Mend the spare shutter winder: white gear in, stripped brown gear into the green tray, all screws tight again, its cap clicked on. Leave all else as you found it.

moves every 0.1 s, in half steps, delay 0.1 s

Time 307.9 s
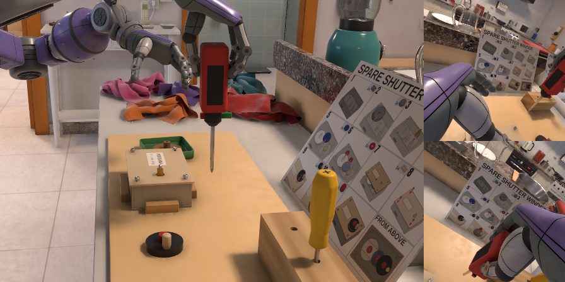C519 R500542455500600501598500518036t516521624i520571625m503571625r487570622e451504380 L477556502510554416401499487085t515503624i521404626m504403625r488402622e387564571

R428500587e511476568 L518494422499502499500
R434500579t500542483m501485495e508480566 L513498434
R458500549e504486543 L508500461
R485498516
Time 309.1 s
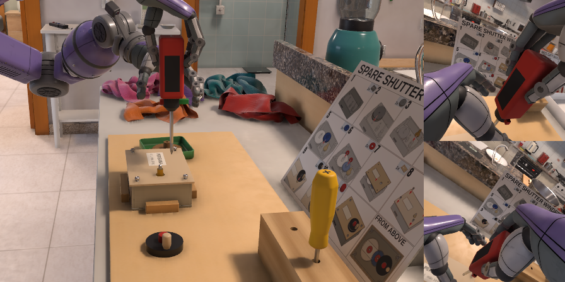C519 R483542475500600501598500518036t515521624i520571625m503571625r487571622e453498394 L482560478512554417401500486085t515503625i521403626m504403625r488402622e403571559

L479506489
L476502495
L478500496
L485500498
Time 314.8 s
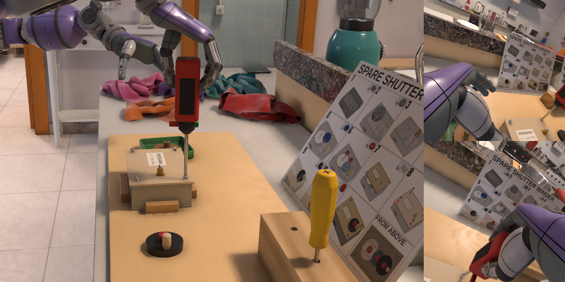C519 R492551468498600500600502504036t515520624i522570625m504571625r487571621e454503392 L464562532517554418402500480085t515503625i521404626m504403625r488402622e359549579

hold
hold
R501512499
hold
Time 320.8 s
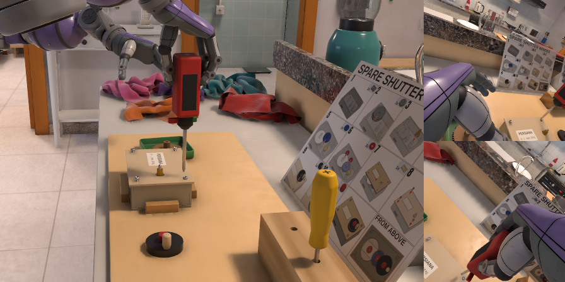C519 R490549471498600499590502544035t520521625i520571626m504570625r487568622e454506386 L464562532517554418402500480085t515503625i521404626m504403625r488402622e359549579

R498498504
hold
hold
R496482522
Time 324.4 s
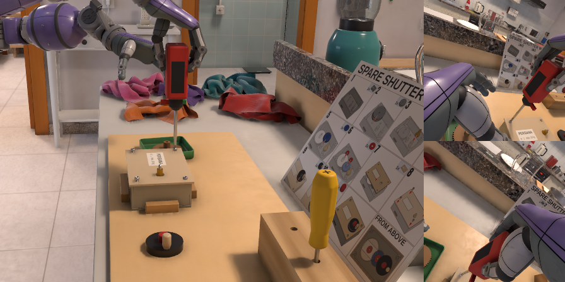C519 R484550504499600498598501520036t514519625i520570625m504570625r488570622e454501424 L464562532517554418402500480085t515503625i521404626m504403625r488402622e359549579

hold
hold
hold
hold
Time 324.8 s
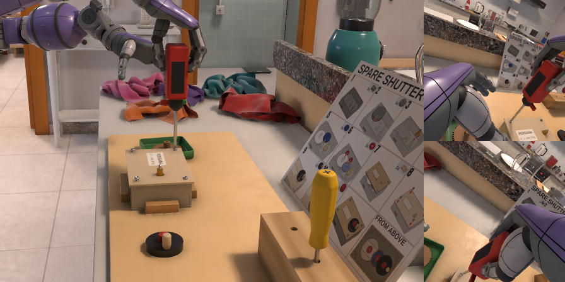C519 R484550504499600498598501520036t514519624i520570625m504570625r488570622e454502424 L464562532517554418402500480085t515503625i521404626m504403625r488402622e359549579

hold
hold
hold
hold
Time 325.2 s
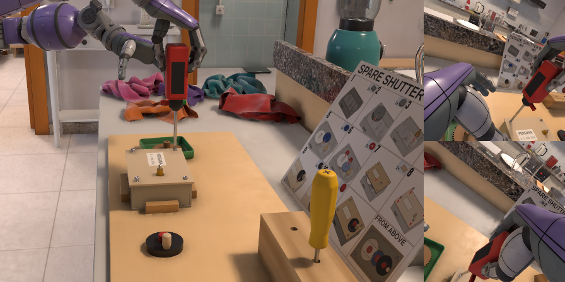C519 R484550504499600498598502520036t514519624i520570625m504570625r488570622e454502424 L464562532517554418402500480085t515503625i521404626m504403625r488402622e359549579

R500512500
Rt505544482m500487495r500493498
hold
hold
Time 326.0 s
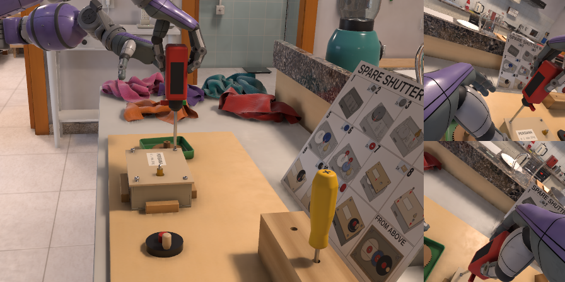C519 R484551504499600498598502520036t516520624i520570625m503570625r487569621e454502424 L464562532517554418402500480085t515503625i521404626m504403625r488402622e359549579

Rt502543483i500476492m501487496
hold
hold
hold
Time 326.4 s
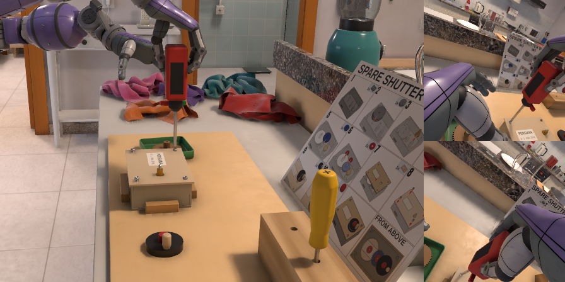C519 R484551504499600498598501520036t516520625i520570625m504570625r487569621e454502424 L464562532517554418402500480085t515503625i521404626m504403625r488402622e359549579

hold
hold
Rt501544483
hold
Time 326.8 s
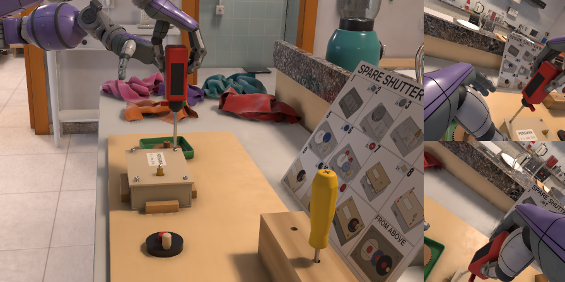C519 R484551504499600498598502520036t515520624i521570625m504570625r487570621e454502424 L464562532517554418402500480085t515503625i521404626m504403625r488402622e359549579

hold
hold
R501510499
Rt507544482i499479493r501492498
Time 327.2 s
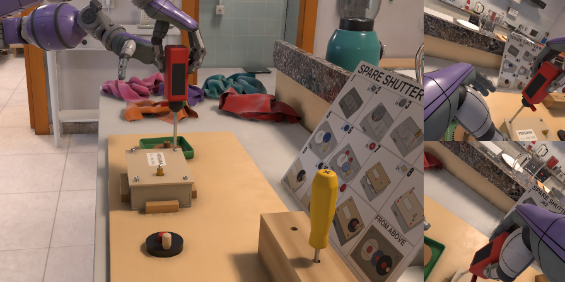C519 R484551504499600498598501521036t510519624i521568625m504571625r487572622e454502424 L464562532517554418402500480085t515503625i521404626m504403625r488402622e359549579

R501510499t511545482
Rt515546482i499483494r501491498
hold
Rt518546483r500491498
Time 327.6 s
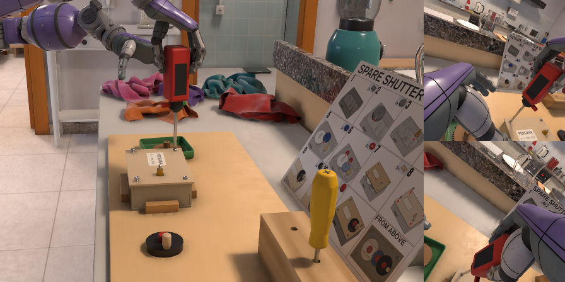C519 R484551504499600498598501522035t504518624i521566624m505570625r487574622e454502424 L464562532517554418402500480085t515503625i521404626m504403625r488402622e359549579

Rt520546483i499484495
Rt522547482i499485495
R503508497500502503500
R503506497499492501500t524547481r500491498
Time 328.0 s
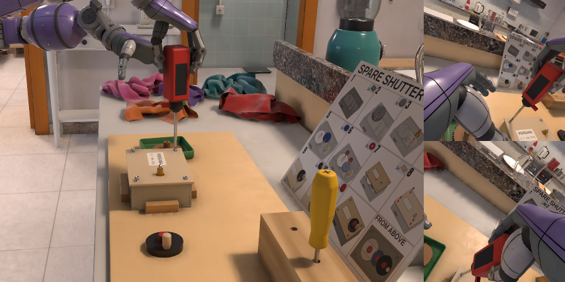C519 R484551504499600498597501523035t504518624i522565624m505571625r487574622e454502423 L464562532517554418402500480085t515503625i521404626m504403625r488402622e359549579

R501502499499480501500
R500500500499472501500
R500500500501470501500t520547480i498482494
R499498501501472501500t516546481i498479493m499486495
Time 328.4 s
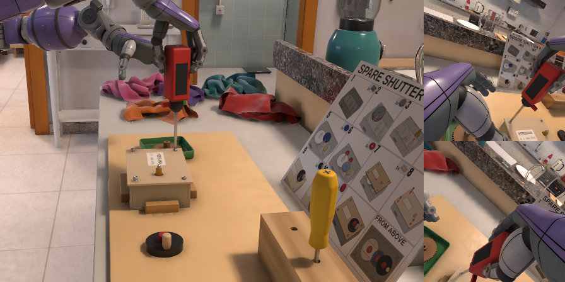C519 R484551504499600497592502540036t513519624i522569625m505571625r486571622e455503420 L464562532517554418402500480085t515503625i521404626m504403625r488402622e359549579

R499496501500472500500
R499496501500472500500
R497496500500474500500t508544482i499476492r501495499
R497496500500478500500
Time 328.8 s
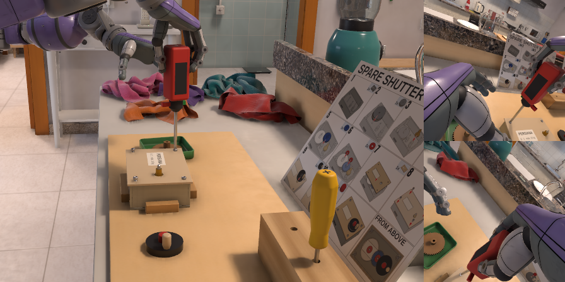C519 R483551504500600498579502562035t522521624i520572625m503570625r486568621e457506414 L464562532517554418402500480085t515503625i521404626m504403625r488402622e359549579

R497496500500484500500t503542482i500473491r501496499
R499496499500486500500t500542483r501496499
R497496500500486500500
R497496500500488500500t497542483
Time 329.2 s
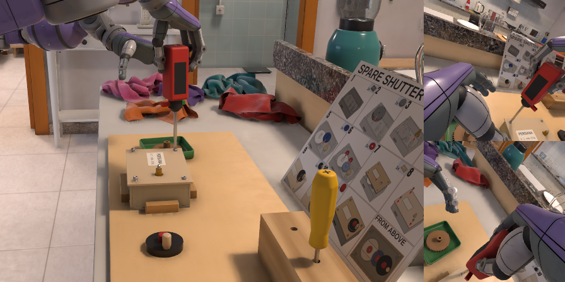C519 R483551504500600498571501570034t525521624i520572625m503569625r487566621e458507412 L464562532517554418402500480085t515503625i521404626m504403625r488402622e359549579

R500498500499492501500
R500498500500494503500t496542483
R500498500501496501500
R499494499500498500500t495542483
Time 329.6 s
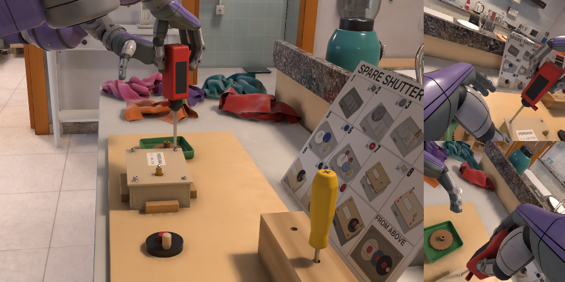C519 R483551504500600498567502574035t523521624i520572625m503569625r487566621e458508412 L464562532517554418402500480085t515503625i521404626m504403625r488402622e359549579

R499492499500504500500
R499490501500512500500t495542483
R494492500500520500500
R478494496500526500500t495542482
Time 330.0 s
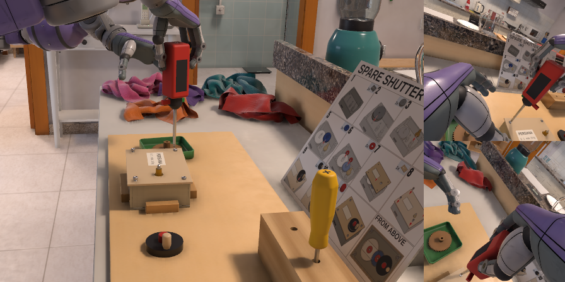C519 R483549504500600498571502571035t520521625i520572625m503570625r487568621e458508412 L464562532517554418402500480085t515503625i521404626m504403625r488402622e359549579

R464496493499528499500e488470508
R471496494497520500500e490476507
Re496490504
R500498500t499543483i500475492
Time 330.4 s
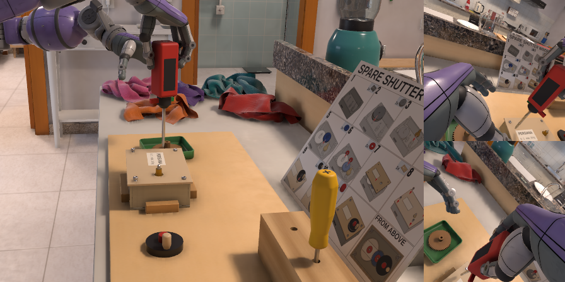C519 R477549502500600497581502558036t516520624i520571625m503570625r487570621e456503413 L464562532517554418402500480085t515503625i521404626m504403625r488402622e359549579

hold
R496496498500500500500
R478482496500506500500
R462470494501516499500
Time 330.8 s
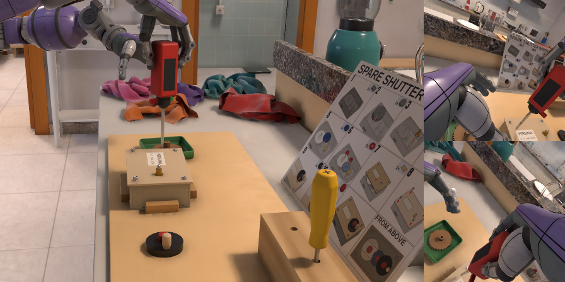C519 R476548502499600497582502557036t514520624i521570625m503570625r487570622e455502413 L464562532517554418402500480085t515503625i521404626m504403625r488402622e359549579

R456474494500526497500
R461490495499534499500
R465498497500538500500
R466500495500538500500
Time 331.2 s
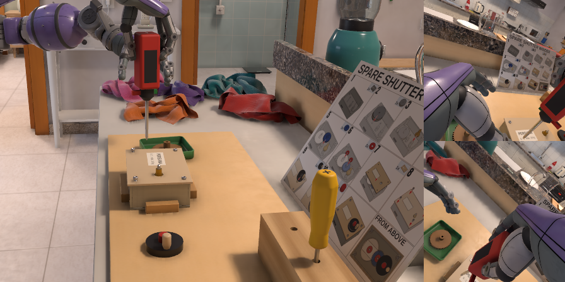C519 R468545501500600498592501540036t514520624i521570625m503570625r487570622e453497415 L464562532517554418402500480085t515503625i521404626m504403625r488402622e359549579

R471506494499532499500
R478512496499524499500
R486510499497514500500
hold
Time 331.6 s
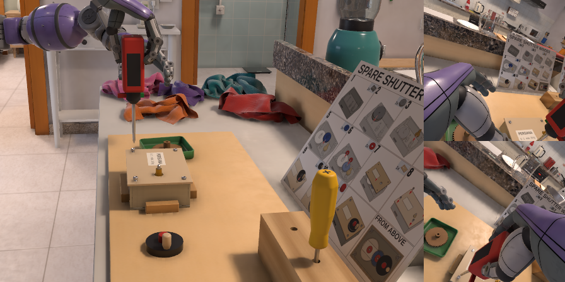C519 R463547500500600498598500519036t514520624i521570625m503570625r487570622e450494421 L464562532517554418402500480085t515503625i521404626m504403625r488402622e359549579

R500498500500500500500
hold
R500498500
hold
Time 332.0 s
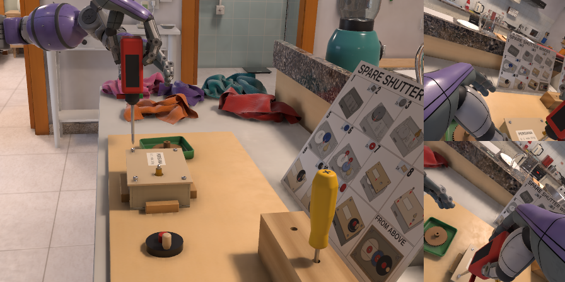C519 R462547500500600497598500518036t514520624i521570625m503570625r487570622e450494422 L464562532517554418402500480085t515503625i521404626m504403625r488402622e359549579

R499504501
R500510500
R500514500
R500516500
R500516500
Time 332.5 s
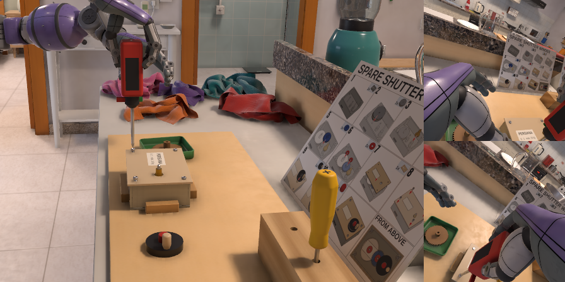C519 R462549500500600497598501518036t514520624i521570625m503570625r487570622e451495422 L464562532517554418402500480085t515503625i521404626m504403625r488402622e359549579

R500514500t503544483i499477492m501486495
R499516499
hold
hold
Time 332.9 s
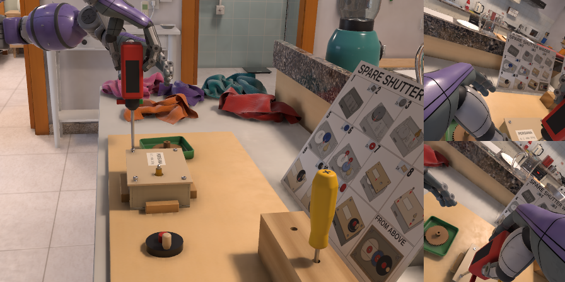C519 R462550500501600498598500519036t514520624i521570625m504570625r487570621e451495422 L464562532517554418402500480085t515503625i521404626m504403625r488402622e359549579

hold
hold
hold
hold
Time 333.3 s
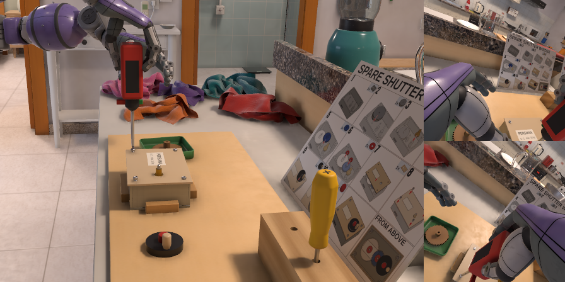C519 R462550500501600498598500519036t514520624i521570625m504570625r487570621e451495422 L464562532517554418402500480085t515503625i521404626m504403625r488402622e359549579

hold
hold
hold
hold
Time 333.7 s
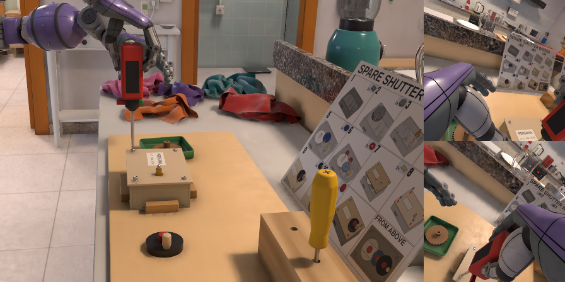C519 R462550500500600498598500519036t514520624i521570625m504570625r487570621e451495422 L464562532517554418402500480085t515503625i521404626m504403625r488402622e359549579

hold
hold
hold
hold
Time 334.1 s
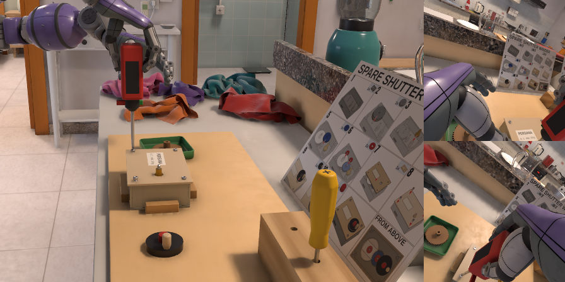C519 R462550500500600498598500519036t514520624i521570625m504570625r487570621e451495422 L464562532517554418402500480085t515503625i521404626m504403625r488402622e359549579

hold
hold
hold
R500512500
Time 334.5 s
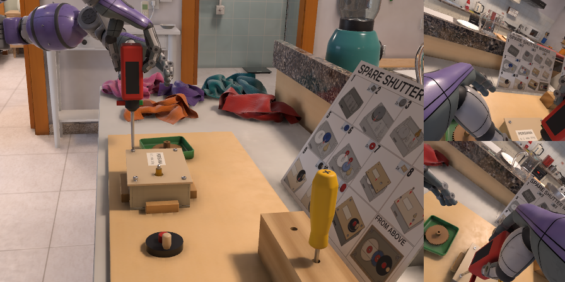C519 R462551500500600498598500519036t514520624i521570625m504570625r487570621e451495422 L464562532517554418402500480085t515503625i521404626m504403625r488402622e359549579

hold
hold
Rt504544483r502493498
R500512497
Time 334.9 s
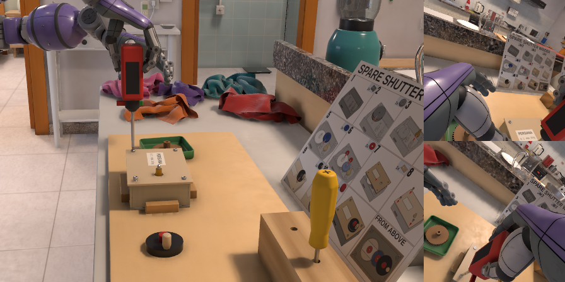C519 R462551500500600498598500519036t514520624i521570625m504570625r487570621e451495422 L464562532517554418402500480085t515503625i521404626m504403625r488402622e359549579

hold
R500512500
R500512500r500494499
hold
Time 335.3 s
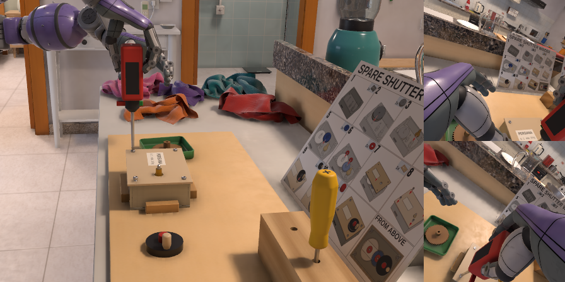C519 R462551500500600498598500519036t515520625i521570625m504570625r488570621e451496422 L464562532517554418402500480085t515503625i521404626m504403625r488402622e359549579

hold
hold
hold
hold
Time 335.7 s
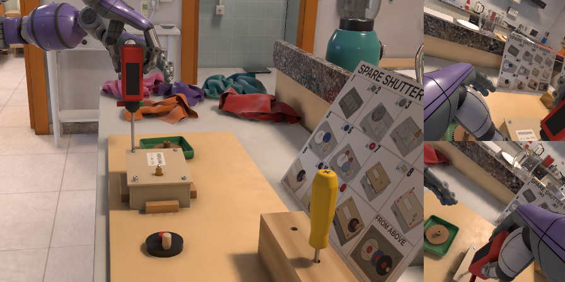C519 R462551500500600498598500519036t514520624i521570625m504570625r487571621e451496422 L464562532517554418402500480085t515503625i521404626m504403625r488402622e359549579

hold
hold
Rt507544483
hold
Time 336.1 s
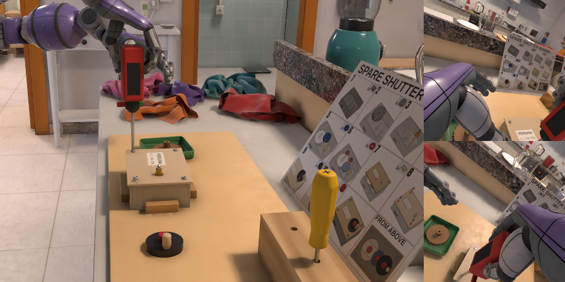C519 R462551501500600498598500519036t511519624i522569625m504571625r487572622e451496422 L464562532517554418402500480085t515503625i521404626m504403625r488402622e359549579

Rt512544483i498480493r501491498
R500510497t516545483
Rt519546482i498483494r501491498
R503510497t522546482i499484495
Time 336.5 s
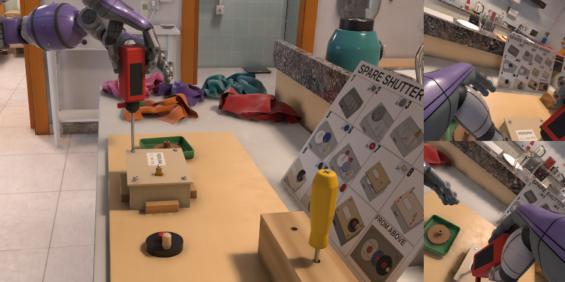C519 R462551501501600498598500520035t502518623i521565624m505571625r487575622e451496422 L464562532517554418402500480085t515503625i521404626m504403625r488402622e359549579

R503512497t523546482
Rt524547482
Rt525547481r500491498
hold
Rt526547480
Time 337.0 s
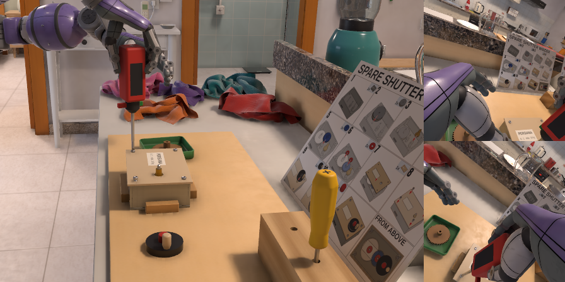C519 R462551500501600498598500521035t504518623i522565624m505571625r488575622e451496422 L464562532517554418402500480085t515503625i521404626m504403625r488402622e359549579

hold
R501510499500500503500
R499506499499488501500t523547480i498481493r500492498
R497502500500476500500e504502480
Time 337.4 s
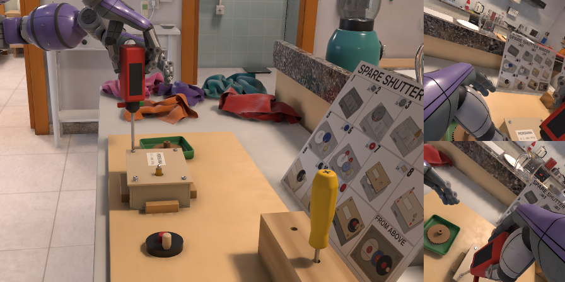C519 R462551500500600498597500523036t511519624i522568625m505571625r487573621e452496421 L464562532517554418402500480085t515503625i521404626m504403625r488402622e359549579

R497502500500472500500t518545481i498478492
R497500500500470500500
R499498501499470501500
R497496500500472500500t509544482i498475492
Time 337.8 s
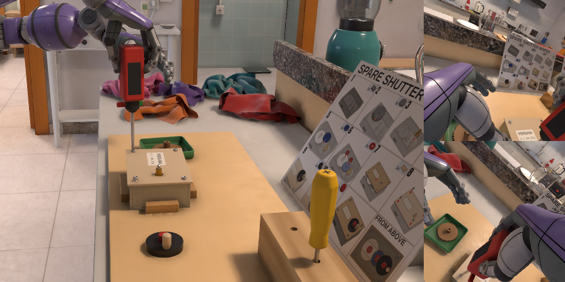C519 R462551500501600498590500543036t520520624i521571625m504570625r487569621e453497416 L464562532517554418402500480085t515503625i521404626m504403625r488402622e359549579

R497496500500474500500t506543482i499474491
R497496500501476501500t503542483r500498500
R497496500501478501500t500541483i500472491
R497496500500482500500t498541483r501498500
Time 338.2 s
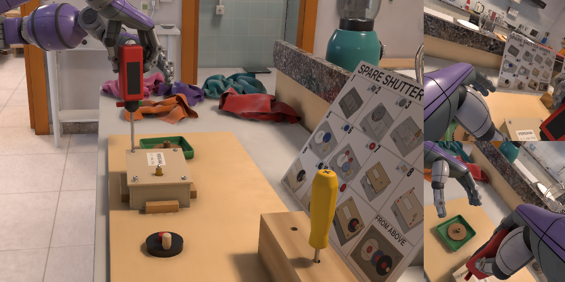C519 R461551500501600498579501562034t527522624i520572626m504569625r487566620e455500411 L464562532517554418402500480085t515503625i521404626m504403625r488402622e359549579

R497496500500486500500t496540484r501497500
R497498500501488501500
R499498499500490503500t494540484
R499498499500492503500t493541484r500497500
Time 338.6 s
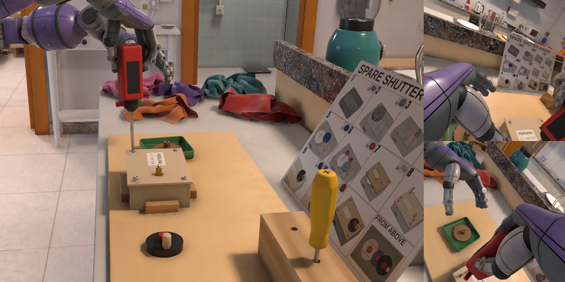C519 R461551500502600498571500570033t527522624i518572625m503568625r488564620e456502408 L464562532517554418402500480085t515503625i521404626m504403625r488402622e359549579

R500498500501494501500
R500496500500496500500t493541483r500496499
R500494500499500501500
R500492500499506501500t493542483i502473491r501495499
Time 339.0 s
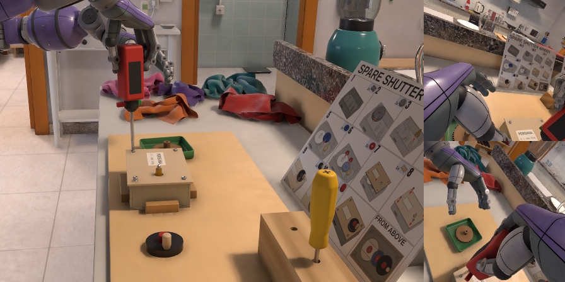C519 R461551500501600498568500574034t524521625i518572625m503568625r487565621e456503407 L464562532517554418402500480085t515503625i521404626m504403625r488402622e359549579

R501492499500516500500
R503492489500524500500t492542483r501494498e491480502
R507494469500528500500e491480487
R509496462500526500500e493484480
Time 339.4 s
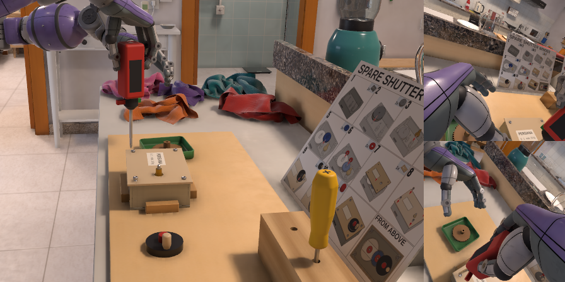C519 R461549499501600498575501567035t520521625i519571625m503569625r488567622e455500408 L464562532517554418402500480085t515503625i521404626m504403625r488402622e359549579

Rt496543483i501475492
R500498494
hold
R500498500499500499500
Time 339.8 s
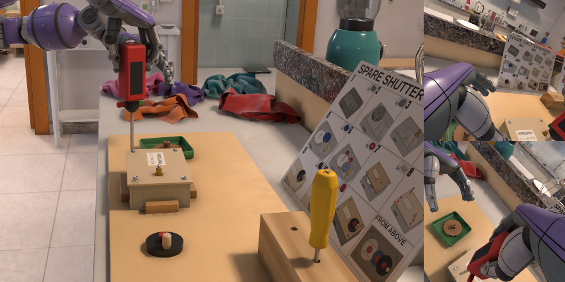C519 R462549494500600498582501558036t516519625i521570625m503570625r488569622e454498406 L464562532517554418402500480085t515503625i521404626m504403625r488402622e359549579

R502490490499502499500
R506476471500506500500t499544482i499478492m501487495
R509470454500514500500
R511480447500524500500
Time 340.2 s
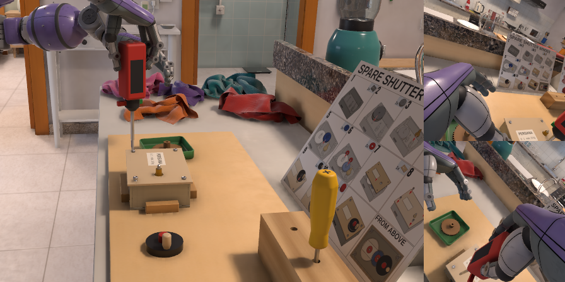C519 R463547492501600498583501556036t515519625i521570625m504570625r488569622e453498403 L464562532517554418402500480085t515503625i521404626m504403625r488402622e359549579

R510492448499532499500
R511498450497534500500
R511498450497534500500
R510500448497532500500
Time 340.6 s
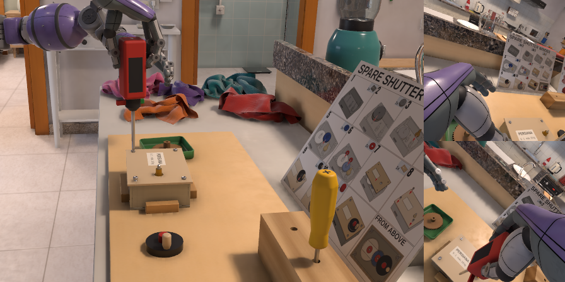C519 R465545481501600497593500538036t514519625i521569625m504570625r488570622e452495397 L464562532517554418402500480085t515503625i521404626m504403625r488402622e359549579

R510498448497532500500e500506479
R511498447497534500500e502512479
R511502455499530501500
R507512464499524501500
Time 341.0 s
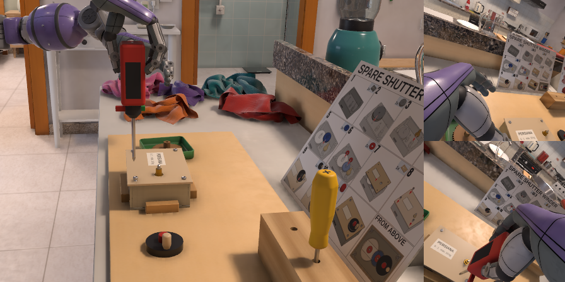C519 R468545470500600496599501514036t514519625i521569625m504570625r488570622e451496392 L464562532517554418402500480085t515503625i521404626m504403625r488402622e359549579

R504514475497516500500
R503508489499508499500
hold
hold
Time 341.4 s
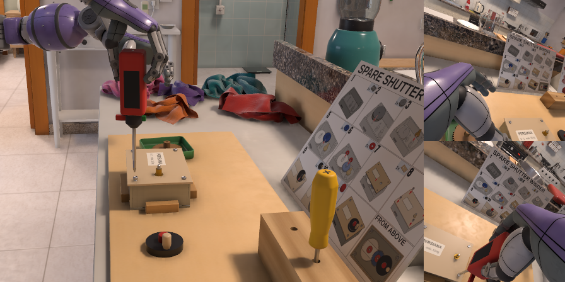C519 R469547464499600496600501501036t514519625i521569625m504570625r488570622e451497390 L464562532517554418402500480085t515503625i521404626m504403625r488402622e359549579

hold
R499500496
R500502494t502544482i500479493m501488495r500490496
R500504494
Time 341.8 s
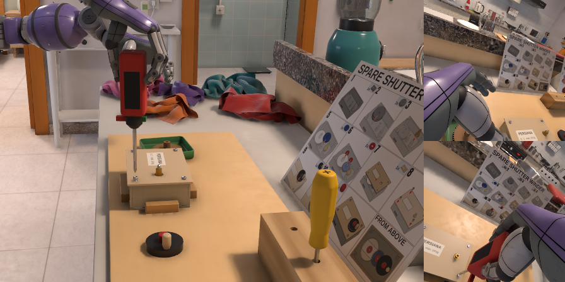C519 R469548463499600496600501501036t514519625i521569625m504570625r488570622e451497390 L464562532517554418402500480085t515503625i521404626m504403625r488402622e359549579

R500506497
R500510500
R500512500m500488496r501491497
R500514500
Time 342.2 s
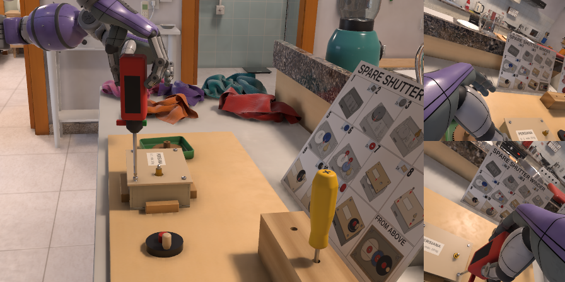C519 R469549463500600496600500502036t514519625i522569625m505570625r487570621e452498389 L464562532517554418402500480085t515503625i521404626m504403625r488402622e359549579

R500516500
R499518499
hold
hold
